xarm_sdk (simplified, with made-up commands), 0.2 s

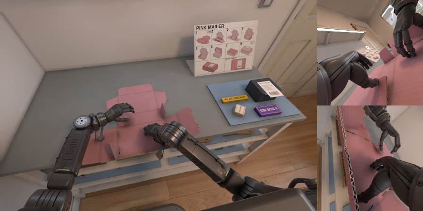R 429 -55 12, 11 -9 -99, 75 66 2, 81, tips 14 -11 102, 17 86 105, 4 90 105, -11 90 102, -23 88 86. L 559 41 47, 26 -66 -70, -25 65 -71, 38, tips 14 -15 104, 17 -66 105, 3 -66 105, -10 -66 102, -23 -68 92. Base. Head -11 50. Camera 125 -15 622, 63 -13 -77, -20 -98 0
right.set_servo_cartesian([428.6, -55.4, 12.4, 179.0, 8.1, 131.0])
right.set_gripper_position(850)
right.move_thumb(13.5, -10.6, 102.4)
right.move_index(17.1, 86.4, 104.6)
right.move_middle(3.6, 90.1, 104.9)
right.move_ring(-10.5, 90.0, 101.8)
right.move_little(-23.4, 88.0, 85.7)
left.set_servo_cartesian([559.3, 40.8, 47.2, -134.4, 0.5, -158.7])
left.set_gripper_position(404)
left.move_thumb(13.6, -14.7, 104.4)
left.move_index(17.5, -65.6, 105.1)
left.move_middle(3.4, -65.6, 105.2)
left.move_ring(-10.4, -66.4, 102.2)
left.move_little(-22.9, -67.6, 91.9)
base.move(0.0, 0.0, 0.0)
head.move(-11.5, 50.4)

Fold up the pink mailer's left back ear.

right.set_servo_cartesian([428.8, -56.6, 3.4, 180.1, 7.9, 130.8])
right.set_gripper_position(751)
right.move_thumb(16.8, -7.1, 103.1)
right.move_index(17.1, 78.7, 106.4)
right.move_middle(3.3, 88.8, 105.7)
right.move_ring(-10.5, 90.2, 101.8)
right.move_little(-23.4, 87.7, 85.9)
left.set_servo_cartesian([560.6, 58.6, 62.6, -134.5, 0.4, -156.9])
left.set_gripper_position(405)
left.move_thumb(14.0, -14.3, 104.4)
left.move_index(17.4, -66.0, 105.1)
left.move_middle(3.4, -65.4, 105.2)
left.move_little(-22.9, -67.5, 92.0)
